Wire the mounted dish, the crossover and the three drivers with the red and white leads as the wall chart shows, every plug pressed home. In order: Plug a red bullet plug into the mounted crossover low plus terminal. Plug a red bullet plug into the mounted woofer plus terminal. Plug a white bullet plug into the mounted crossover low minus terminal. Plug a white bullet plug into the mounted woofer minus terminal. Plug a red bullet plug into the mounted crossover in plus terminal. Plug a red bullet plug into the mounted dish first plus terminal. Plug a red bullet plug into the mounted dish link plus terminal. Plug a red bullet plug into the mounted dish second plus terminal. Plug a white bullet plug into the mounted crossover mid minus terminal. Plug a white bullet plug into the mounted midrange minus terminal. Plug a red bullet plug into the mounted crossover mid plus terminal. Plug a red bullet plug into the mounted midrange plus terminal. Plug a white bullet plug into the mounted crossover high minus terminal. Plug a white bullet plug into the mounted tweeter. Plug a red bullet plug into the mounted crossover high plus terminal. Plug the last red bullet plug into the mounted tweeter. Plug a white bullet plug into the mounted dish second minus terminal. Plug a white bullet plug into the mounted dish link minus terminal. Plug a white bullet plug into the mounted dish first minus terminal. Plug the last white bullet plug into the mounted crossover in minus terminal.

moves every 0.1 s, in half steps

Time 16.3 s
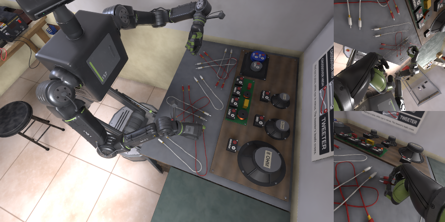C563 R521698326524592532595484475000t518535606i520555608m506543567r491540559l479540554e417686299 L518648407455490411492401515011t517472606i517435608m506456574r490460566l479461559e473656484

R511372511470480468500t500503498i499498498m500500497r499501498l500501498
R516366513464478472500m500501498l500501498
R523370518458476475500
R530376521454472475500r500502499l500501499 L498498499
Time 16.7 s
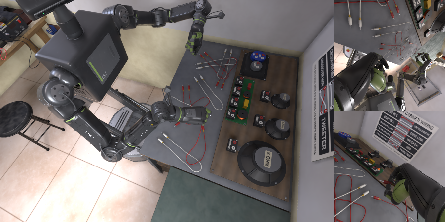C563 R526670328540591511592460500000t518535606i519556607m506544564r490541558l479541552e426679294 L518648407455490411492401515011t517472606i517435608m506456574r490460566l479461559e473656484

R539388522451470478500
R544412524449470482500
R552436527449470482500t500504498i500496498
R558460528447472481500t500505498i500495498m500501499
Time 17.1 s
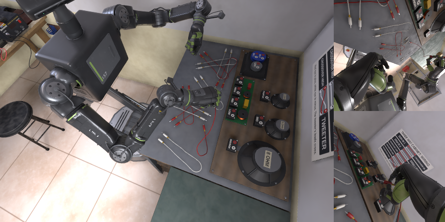C563 R538653333552584488581455537000t518535606i519556607m506544564r490542557l478541552e442665290 L518648407455490411492401515011t517472606i517435608m506456574r490460566l479461559e473656484

R564484528447472483500i501494498r500501499
R570510528446472485500t500507497i501494497
R576536531446474485500t501508496i502493496m500500499l500500499
R580562530444476484500
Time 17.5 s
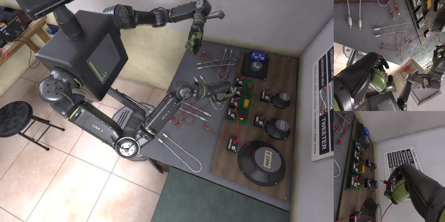C563 R554657339565568468567468568000t519535606i519555608m506545563r490543556l478542551e451656292 L518648407455490411492401515011t517472606i517435608m506456574r490460566l479461559e473656484

R580582530441480485500t501509495i501492496
R577594529441486487500
R561588525448490490500
R536562517462496493500
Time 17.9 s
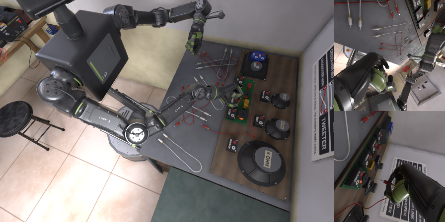C563 R570674344574546451558495581000t519535606i519555608m506545563r490543556l478541551e458654304 L518648407455490411492401515011t517472606i517435608m506456574r490460566l479461559e473656485

R516534509476502495500
R503516503488502497500t500508496i501493497
Rt500505498i501496499
Rt500504498i501497499
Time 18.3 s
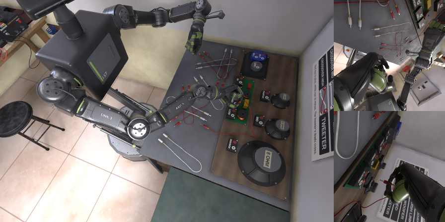C563 R571677344574541446558500581000t519535606i519556609m506545563r490543556l478541551e459655309 L518648407455490411492401515011t517472606i517435608m506456574r490460566l479461559e473656485

Rm500500501l501500501
Rr500500501
Ri500496498
R498498499
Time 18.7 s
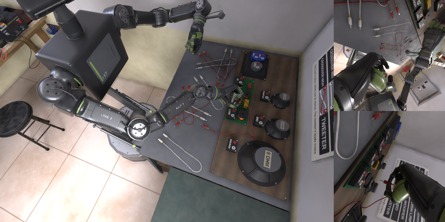C563 R571677344574541447558500581000t519535606i519556609m506545564r490543557l479541552e459655309 L518648407455490411492401515011t517472606i517435608m506456574r490460566l479461559e473656485

hold
hold
hold
hold
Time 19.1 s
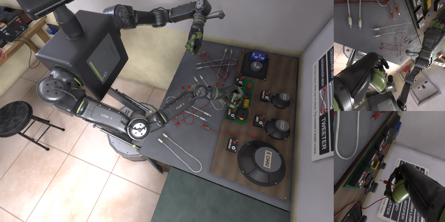C563 R572677344574541447558500581000t519535606i518556609m506545564r490543557l479541552e459655309 L518648407455490411492401515011t517472606i517435608m506456574r490460566l479461559e473656485

hold
R494512500500500496500
R491526501499500493500e494510500
R491536501m500500501e496506500
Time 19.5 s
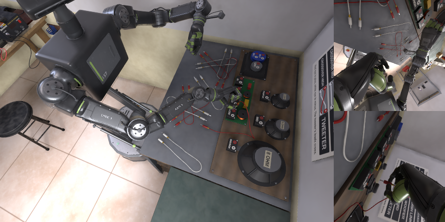C563 R571681345575538446558499581000t519535606i518556609m506545564r490543557l479541552e458657309 L518648407455490411492401515011t517472606i517435608m506456574r490460566l479461559e473656485

R494534498e498506506
R496532500e499506508
R496522500e500502504
R496512500e503498503
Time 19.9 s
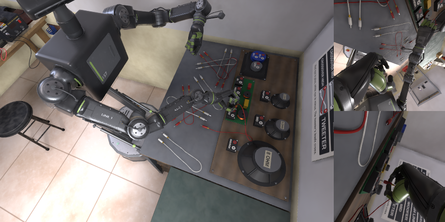C563 R570687345575538446558499581000t519535606i518556609m506545564r490543557l479541552e457658310 L518648407455490411492401515011t517472606i517435608m506456574r490460566l479461559e473656484

R496510499e504496501
R499508497e506494502
R499508497e506494502
R498504499
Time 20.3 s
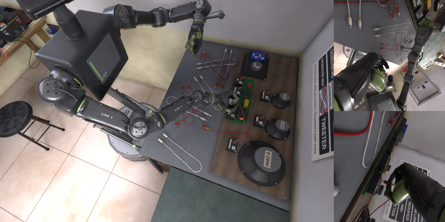C563 R570689345575538446558499581000t518535606i518556609m506545564r490543557l479541552e458657310 L518648407455490411492401515011t517472606i517435608m506456574r490460566l479461559e473656484

hold
Rt501505498i501494497m500500499
Rt501506497r499500499
Rt502507497i502493496
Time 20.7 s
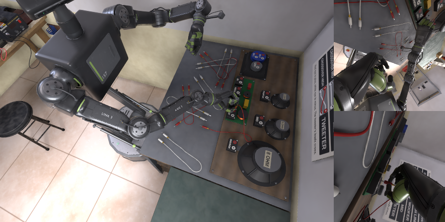C563 R570689345575538446558499581000t518535606i519556608m506545563r490543557l479541552e458657310 L518648407455490411492401515011t517472606i517435608m506456574r490460566l479461559e473656484

Rt502508497i502492496m500500499l500500499
Rt502509496i502491495
hold
hold
